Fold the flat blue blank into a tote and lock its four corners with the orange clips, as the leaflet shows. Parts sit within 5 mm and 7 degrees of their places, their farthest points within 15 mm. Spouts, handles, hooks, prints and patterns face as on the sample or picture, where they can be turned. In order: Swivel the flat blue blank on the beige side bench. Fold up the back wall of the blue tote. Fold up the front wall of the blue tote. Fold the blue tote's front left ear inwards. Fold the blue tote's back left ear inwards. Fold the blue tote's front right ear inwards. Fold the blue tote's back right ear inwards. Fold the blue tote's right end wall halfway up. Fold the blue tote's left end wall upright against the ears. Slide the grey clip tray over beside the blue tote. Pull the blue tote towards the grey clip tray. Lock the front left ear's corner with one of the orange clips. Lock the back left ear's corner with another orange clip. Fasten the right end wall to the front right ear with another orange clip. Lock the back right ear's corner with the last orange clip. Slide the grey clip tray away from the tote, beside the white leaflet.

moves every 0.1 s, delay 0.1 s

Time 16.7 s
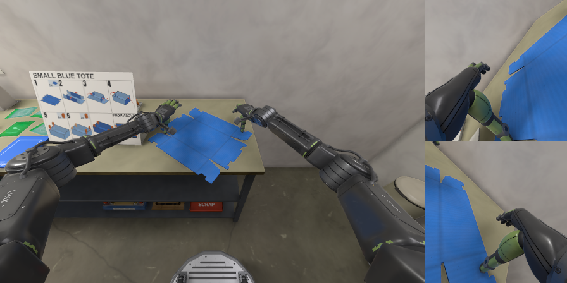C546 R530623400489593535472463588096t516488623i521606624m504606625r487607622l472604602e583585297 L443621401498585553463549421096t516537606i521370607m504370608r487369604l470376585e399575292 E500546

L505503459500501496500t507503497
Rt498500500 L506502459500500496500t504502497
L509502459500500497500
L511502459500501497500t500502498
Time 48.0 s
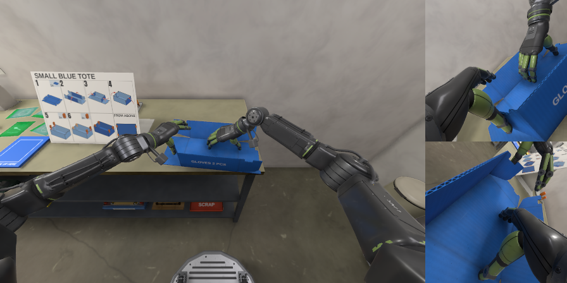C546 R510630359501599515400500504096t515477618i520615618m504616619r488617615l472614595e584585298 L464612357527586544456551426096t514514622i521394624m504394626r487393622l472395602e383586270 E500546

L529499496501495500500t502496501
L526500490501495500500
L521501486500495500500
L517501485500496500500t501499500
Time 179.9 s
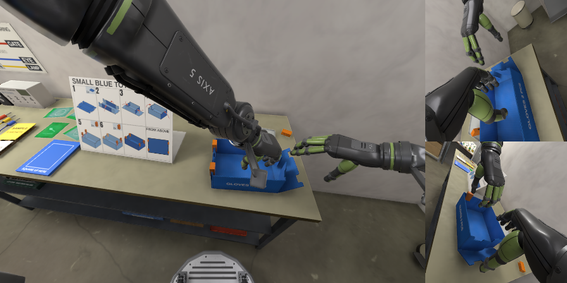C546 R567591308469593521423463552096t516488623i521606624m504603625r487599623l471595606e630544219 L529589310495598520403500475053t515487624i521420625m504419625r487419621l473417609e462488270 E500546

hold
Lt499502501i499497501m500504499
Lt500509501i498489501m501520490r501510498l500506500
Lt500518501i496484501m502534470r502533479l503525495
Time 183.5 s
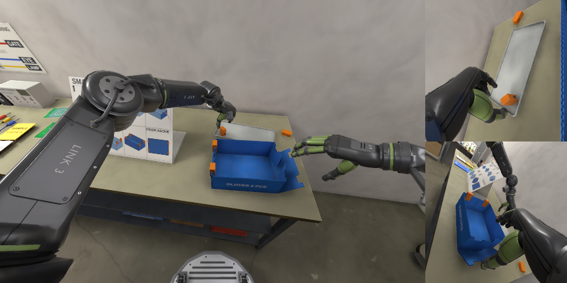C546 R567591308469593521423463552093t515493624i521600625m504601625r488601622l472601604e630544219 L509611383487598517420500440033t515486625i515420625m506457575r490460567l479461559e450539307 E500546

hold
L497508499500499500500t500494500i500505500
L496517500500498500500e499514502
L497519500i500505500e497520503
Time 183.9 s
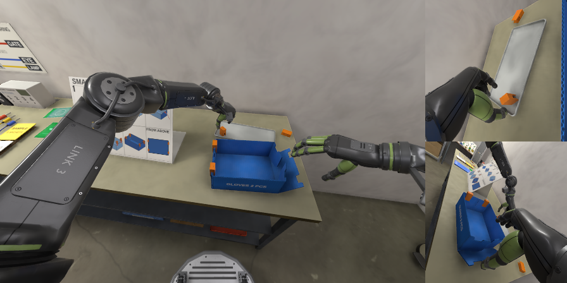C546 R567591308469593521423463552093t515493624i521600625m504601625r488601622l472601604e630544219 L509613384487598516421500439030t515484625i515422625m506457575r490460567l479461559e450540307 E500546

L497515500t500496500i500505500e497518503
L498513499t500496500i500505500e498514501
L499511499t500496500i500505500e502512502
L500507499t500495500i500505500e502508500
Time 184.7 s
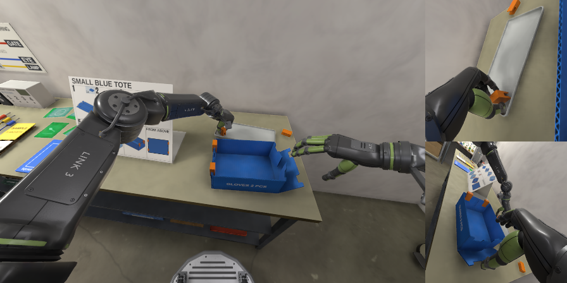C546 R567591308469593521423463552093t515493624i521600625m504601625r488601622l472601604e630544219 L508621384487598516421500438013t515473625i516434626m506457575r490460567l479461559e448549308 E500546

Lt500495500i500505500
Lt499495500i500506500
Lt499495500i500506500
R498499499t500498500i500503500m500503500r500503500l500502499 L499496499t500493498i501507498m500500499r500500499
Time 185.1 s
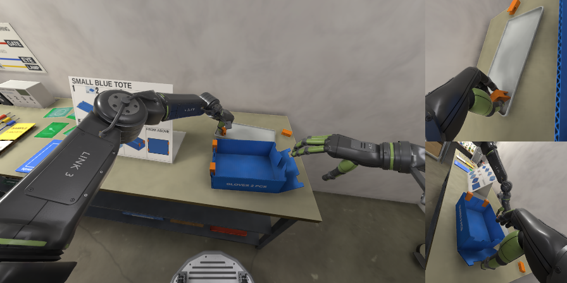C546 R567591308469593521423463552093t515493624i521600625m504601625r488601622l472601604e630544219 L508621384487598516421500438006t515469625i515439626m506457575r490460567l479461559e448549308 E500546

L499484499t502480493i503519492m500500497r500500497l500499498
Rm500502500 L499469499t504469486i506529485l500500497
L500459497t504467484i506531483m500500497r500500497l501500497
R501499500500499501500 L500457493t505466484i507532484m500500497r500500497l501499498e498469495
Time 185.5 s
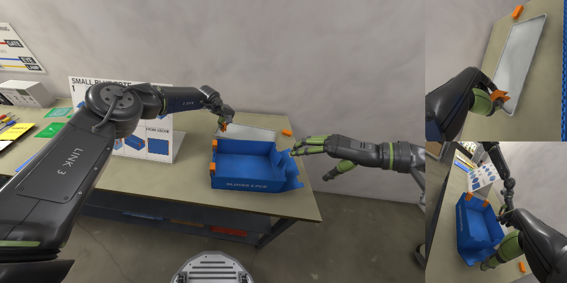C546 R567591308469593521423463552096t515491624i521603625m504603625r488604622l472603603e630544219 L508613384487598516421500438003t515467624i516441625m506457572r490460564l479461557e447545308 E500546

R508500507501494504500 L501455489m500500497r500500497l501499498e502461492
R515501514503489507500 L503456485i506532484m500500497r500500497l500500498e503459489
R518502518504487509500 L507465477500503500500m500500497r500500497l500500498e499464488
R518502519504486509500 L508476469500508500500e494471489
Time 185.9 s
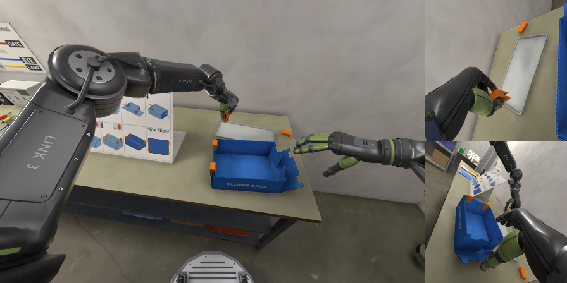C546 R571592312460590519421456543096t515491624i521603625m504603625r488604622l472603603e631548223 L510595379487598517421500439003t515466624i516440625m506456569r490460561l479460555e447529305 E500546

R518501518504486509500 L510487460499512500500t505468485m500500497r500499497l500499498
R517500518504486509500 L512494452499514500500
R516502518504486509500 L514499448500515500500m500500497l500499498
R514504517503486509500 L515501447500516500500
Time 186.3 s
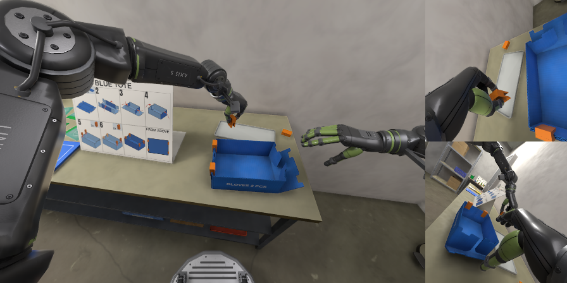C546 R579592320444581514422442523096t515491624i521603625m504603625r488604622l472603603e632555236 L516590361490598519411500454003t515466624i516440625m506456566r490459558l479459552e443517299 E500546

R510505516503486509500 L515502447499516500500m500499498r499499499l500499499
R505507516503487509500e487531540 L514503449499516500500
R498510515502492505500e487528530 L511509456499514500500
R491511513e490521519 L509517466500511500500m500499499r500498499
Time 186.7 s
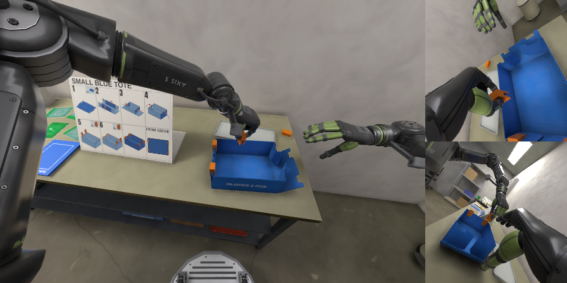C546 R582595328431572505428431505096t515491624i521603625m504603625r488604622l472603603e627566253 L523592339494598520403499476003t515466624i516440625m507455563r490459557l478458551e441511296 E500546

R485513512e491518513 L506528479500506500500
R480515511e490520511 L502538489
R478517510e489523510 L500543496499500499500
R478517509500500500500e488523509 L499542499
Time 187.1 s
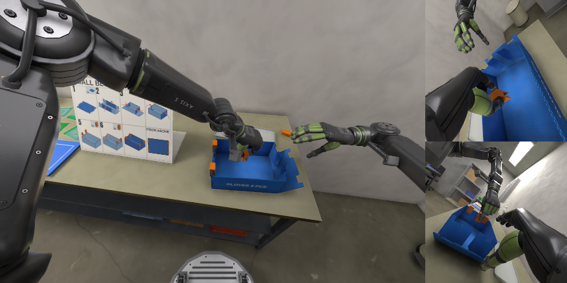C546 R575602333431572504428431504096t515491624i521603625m504603625r488604622l472603603e623575260 L526606331495598521401499484004t515466624i516440625m507454563r490457556l478458551e448511296 E500546

R480517505e490521506 L498535499
R483517502e491518503 L499525498
R484516500e492516502 L499518498
R485512500e493512502 L499513499
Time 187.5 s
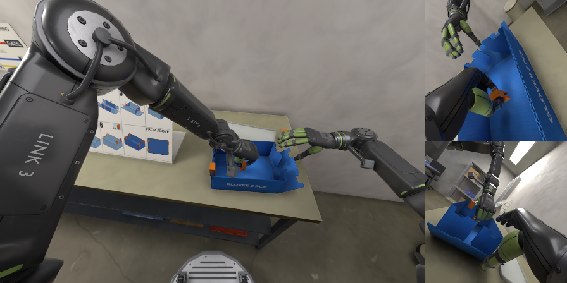C546 R567610335431572504428431504096t515491624i521603625m504603625r488604622l472603603e619584262 L526620331496598520401500484004t515466624i516440625m507454563r490457556l478458551e458516297 E500546

R490507499 L499507499
hold
hold
hold
hold
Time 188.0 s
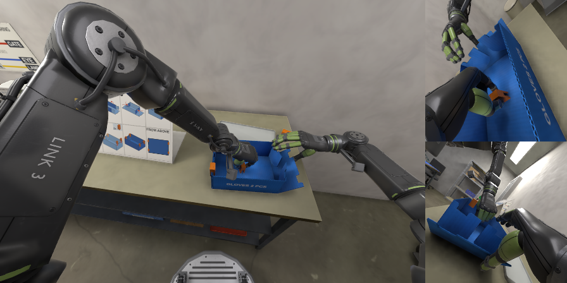C546 R564613335431572504428431504096t515491624i521603625m504603625r488604622l472603603e617588263 L526622332497598521401500483004t515466624i516441625m507454563r490457556l478458551e461517297 E500546

R498498499500500499500t500506500i500494500m500495500r500496500l500496502 L498503499
R497497499500500497500 L498504499
R497497499500500496500t500505500i500495500m500495500r500496500 L498504498
R497497499500500497500t500505500i500496500m500495500r500496500
R497497499499500497500t500506500i500495500m500495500r500496500
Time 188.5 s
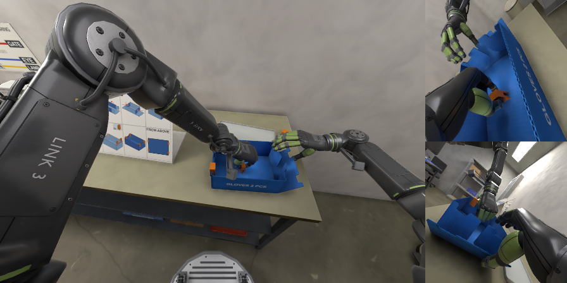C546 R564612336433574504426433504086t515496624i521597625m504599625r488600622l472599605e618587263 L526622332497598521401500483004t515466624i516441625m507454563r490457556l478458551e461518298 E500546

R497497499499500496500t500506500i500495500m500495500r500496500
R497497499500500496500t500506500i500495500m500495500r500496500l500503498
R497498499500500497500t500500501i500495500m500495500r500496500
R496498500500500496500t500499500i500495500m500495500r500496500l500504498
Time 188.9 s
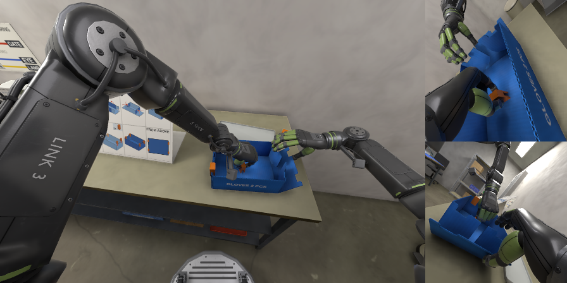C546 R563612335437578504422437505075t515502624i521591625m504592625r488595622l472599605e618585263 L526622332497598521401500483004t515466624i516441625m507454563r490457556l478458551e461518297 E500546

R495498500500500494500i500495500m500495500r500496500l500504498
R495498499500501493500t500499500i500495500m500495500r500496500
R495498499499501493500i501495500m500495500r500496500
R496499499499500493500i501495500m500495500r500495500
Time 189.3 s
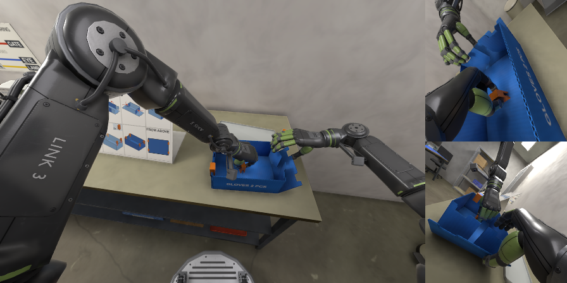C546 R562612335444583504418444505070t515500624i520585625m504586625r488590622l472604602e619584263 L526622332497598521401500483004t515466624i516441625m507454563r490457556l478458551e461518297 E500546

R496499500500500493500i500495500m500495500r500496500
R495499500500500494500t501500500i500495500m500495500r500495500
R495499500499500494500i500495500m500495500r500495500
R495499500499500493500i500495500m500495500r500495500
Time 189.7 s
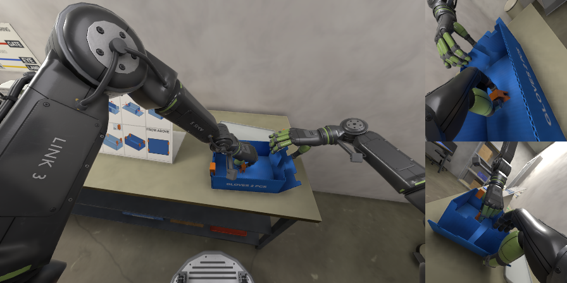C546 R561612336452588503412452506065t515500624i521579625m504580625r488585622l472605602e619582264 L526622332497598521401500483004t515466624i516441625m507454563r490457556l478458551e461518298 E500546

R495499499500500493500i500495500m500495500r500495500
R495499499500500493500i500495500m500495500r500495500
R495500499499500493500i500495500m500495500r500495500
R495499500499500494500i500495500m500495500r500495500
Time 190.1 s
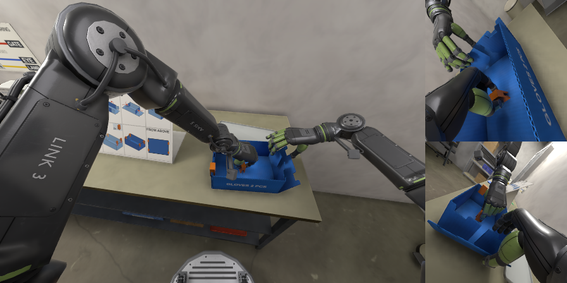C546 R560613336462592503408462506059t515499624i521572625m504574625r488578622l472605602e619580265 L526622332497598521401500483004t515466624i516441625m507454563r490457556l478458551e461518297 E500546

R496499500500500495500i500495500m500495500r500495500
R496499499500500495500i500495500m500495500r500495500
R497499499500500495500t499500500i500495500m500495500r500495500
R497500499500500496500i500495500m500495500r500495500
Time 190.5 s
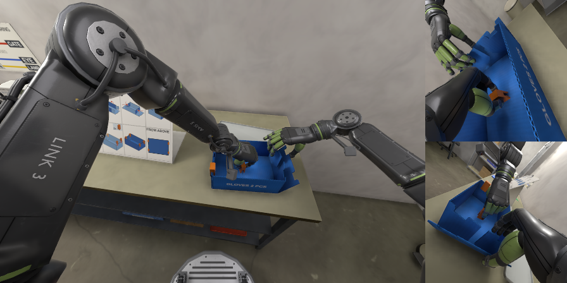C546 R558613336470595502405470506053t516499624i521566625m504568625r488572622l472605602e619579267 L526622332497598521401500483004t515466624i516441625m507454563r490457556l478458551e461518297 E500546

R497500499499500496500i500495500m500495500r500494500
R496499500499500496500t500501500i500495500m500495500r500494500
R496499500500500496500i500495500m500495500r500494500
R496500499500500496500i500495500m500495500r500494500
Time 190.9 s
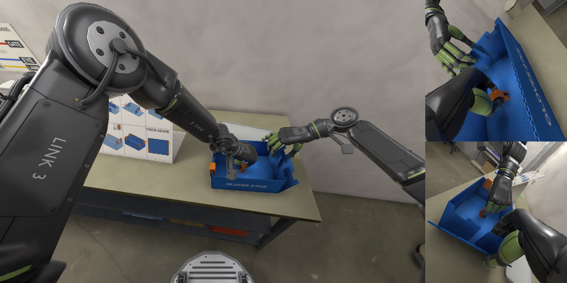C546 R558613336476597501403476507048t515498624i521560626m504562625r488565622l472605602e618578268 L526622332497598521401500483004t515466624i516441625m507454563r490457556l478458551e461518297 E500546

R496500499500500497500i500494500m500495500r500494500
R496499500500499497500i500494500m500495500r500494500
R496499500500500497500i500495500m500494500r500494500 Lt506468485
R497499499500500498500t500503500i500498499m500499499r500492500
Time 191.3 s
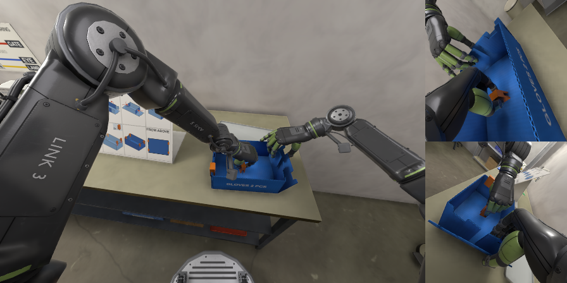C546 R557613336481598501402481506041t515499624i521554626m504556626r488558622l472605602e618578269 L526622332497598521401500483004t515466624i516441625m507454563r490457556l478458551e461518297 E500546

Rt500511501i499496498m500499499r500492500
Rt501524500i499491495m500497497l500499501
Rt502535497i499486493m500494496
Rt502531496i499488494m500494497l500498501
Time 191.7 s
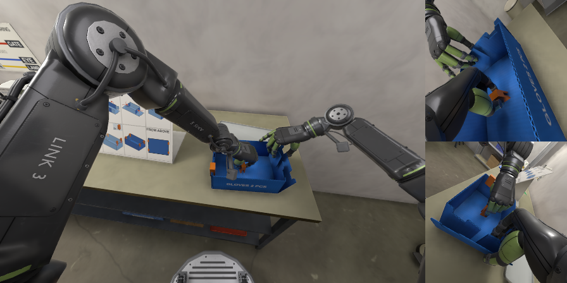C546 R556613336483599501402483506028t515508625i520548624m504553624r488549622l472605602e618578270 L526622332497598521401500483004t516466624i516441625m507454563r490457556l478458551e461518297 E500546

Rt502528492i498485494m501490498r500498499
Rt501518494i497481491m501490499
Rt501517494i496480490m501490498
R500500500t502519493i496480488m499491496
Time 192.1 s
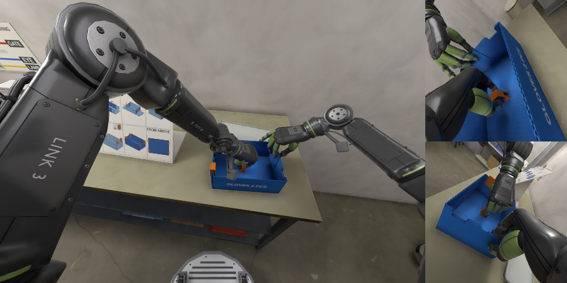C546 R556613336483598501402483506001t516529623i521545624m506546623r488548621l472603603e618578270 L526622332497598521401500483004t516466624i516440625m507454563r490457556l478458551e462517297 E500546

R497500500
R496500500t502521493i497482489
R497500500i497483490
hold
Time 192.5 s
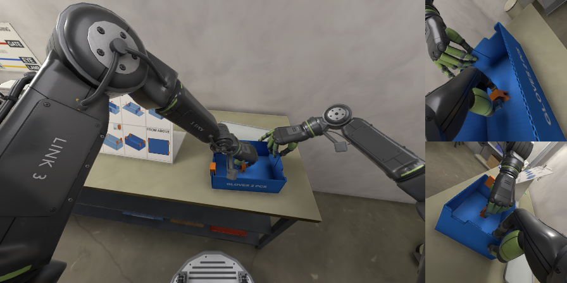C546 R555613336483599501402483506001t515526623i521542622m506543623r488547621l472603603e618578270 L526622332497598521401500483004t516466624i516441625m507454563r490457556l478458551e461518298 E500546

hold
Rt503524492 L498487498
L498469499
L499457500
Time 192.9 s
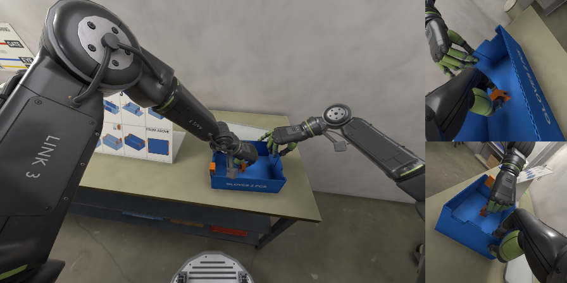C546 R555613336483599501402483506001t516527623i521542623m506543623r488547621l472603603e617578270 L526619331496598520401500483004t517466624i516441625m507454563r490457556l478458551e460517297 E500546

Rm500493495 L500457497
L504461492500502500500e479491497
L510466487500504500500e484496499
L517474479500509500500
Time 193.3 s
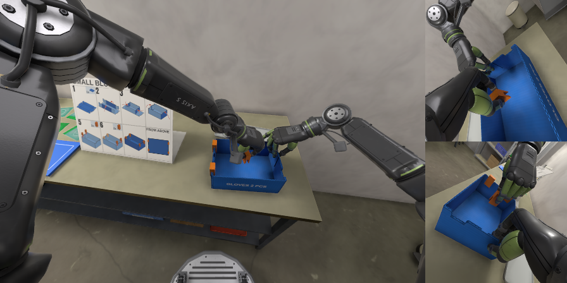C546 R555613336483599501402483506001t515526623i521542623m504543623r488547621l472603603e617578270 L527602329497598521401500485004t517466624i516441625m507454563r490457556l478458551e450510295 E500546

L523480472500513499500
L527487471500513499500e504513508
L530493475500511499500e509520512
L531498483500507500500e516523512
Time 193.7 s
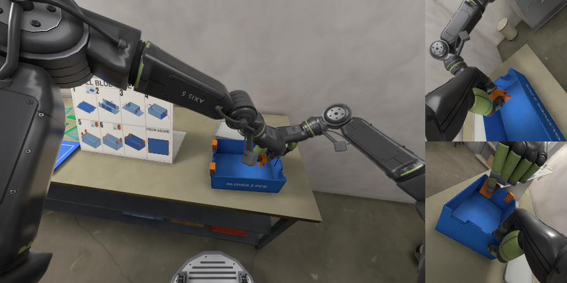C546 R555613336483599501402483506001t515527623i521542623m504543623r488547621l472603603e617578270 L538594319501598521400500503004t517466624i516440625m507454563r490457556l478458551e448511296 E500546

Rt503523493 L532502489e522520508
L532504493500500499500e529514502
L530505495
L518503497
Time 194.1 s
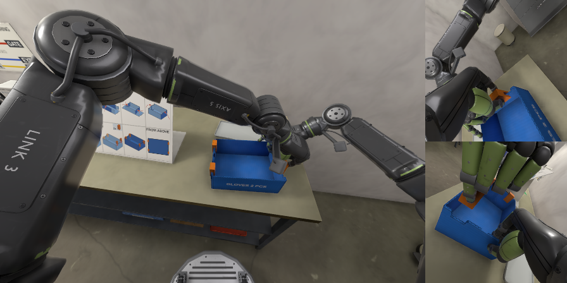C546 R555613336483599501402483506001t515526623i521542623m504543623r488547621l472603603e617578270 L553596315502598521400500507004t517466624i516440625m507454563r490457556l478458551e457519299 E500546

Rm502492494 Lt503468485i507533483
hold
hold
L498504501501504498500e495514508
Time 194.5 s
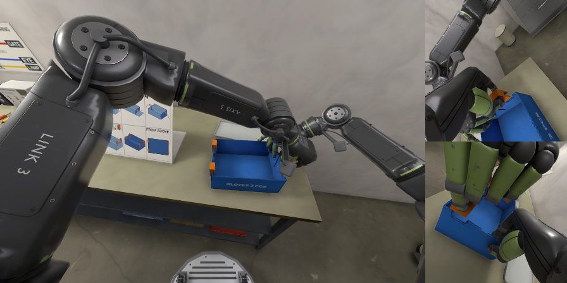C546 R555613336483599501402483506001t515526623i521542622m504542622r488547621l472603603e617578270 L556596314502598521400501507004t517466624i516441625m507454563r490457556l478458551e462521299 E500546

L498508503502507497500e491524513
L498511502e494523511
L499510500e499516506
Rt503522493m501491494 L500510498e502512504
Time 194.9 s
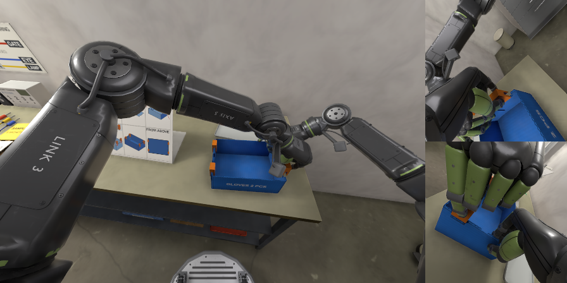C546 R555613336483599501402483506001t515526623i521542622m504542622r488547621l472603603e617578270 L556601316506597522401503513004t517466624i516441625m507454563r490457556l478458551e459528302 E500546

L500511498e503511503
L499511499e502511503
L499511499e502512503
L499511500e503509502
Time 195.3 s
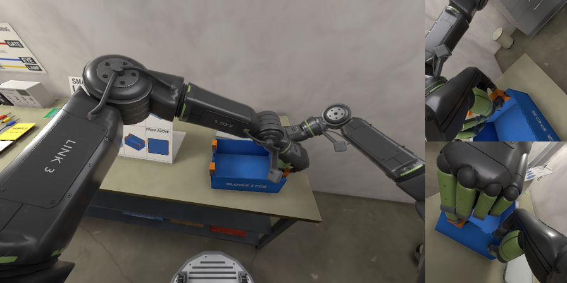C546 R555613336483599501402483506001t515526623i521542622m505542622r488547621l472603603e617578270 L556606316505597522401503513004t517466624i516441625m507454563r490457556l478458551e459532304 E500546

Rm501490493 L499510500e504506501
L499506499e503503501
Le503501500
hold
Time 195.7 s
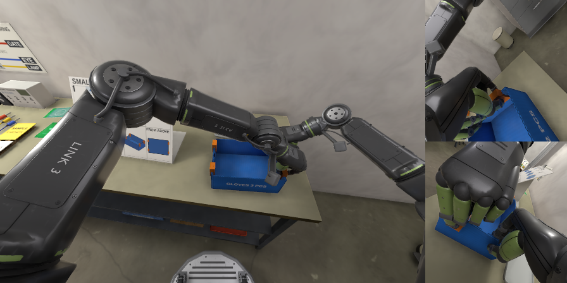C546 R555613336483599501402483506001t515526623i521542622m504542622r488547621l472603603e617578270 L556609316506597522401503513004t516466624i516441625m507454563r490457556l478458551e460534304 E500546

Lt503468485
Rt502517496i498487493m501492495 Lt502475490i505526488
Rt501506499i499496498m500497498 Lt500491497i501509497
Rt500499500i500501500m500501500r500501500 L498501498t500501500i500499500
Rt500497500i501503501m500503500r500504500 Lt500503500i499497500
Rt500496500i501504501m500506501r500503499 L499500499t501505500i500496500
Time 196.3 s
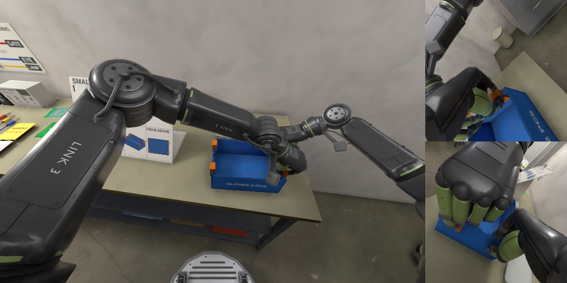C546 R555613336483599501402483506003t515525623i520542622m504543623r488547621l472603603e617578270 L556609316506597522401503513005t516467624i515439626m507454563r490457556l478458551e460533304 E500546

R502500499t500485500i502531503m500528502r499523501l500501500 L499498499t500517500i500484499m500502504r500502504l501502502
R504499499t500476500i502546501m500531503r500529502 Lt499519500i500478499m500503505r500501503l500501503
R504498498t500484500i500538498r500524501l500501499 L499497499t499514500i500485499m500500506r500502507l501502506e499505502
R504498498t500497500i499516498m500514500 L499495499i500495500m500500506r500500504l500500504e497507503
